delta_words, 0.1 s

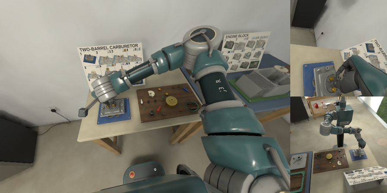R -214 434 295, 6 99 14, -82 -3 57, 4, tips 15 33 124, 16 60 125, 7 43 73, -9 40 63, -22 39 57. Base. Head -10 52. Camera 554, 0 79 61, 100 0 0

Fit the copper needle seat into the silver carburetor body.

R right 19 up 32 near 1 tipnear 1 cw 2 tipleft 1 open 3t500499500i500502500m500501501r500500502l500500501 B500500500
